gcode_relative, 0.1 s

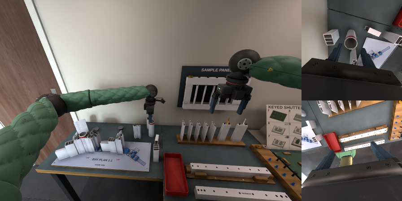R 596 -303 374, 0 0 -100, 0 -100 0, 110. L 797 51 167, 0 1 -100, -100 0 0, 57. Base. Camera 156 3 644, 89 7 -46, 7 -100 0

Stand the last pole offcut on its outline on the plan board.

T1 G91 G1 X0.4 Y0.0 Z-0.2
T2 G91 G1 X0.9 Y-0.7 Z-0.6
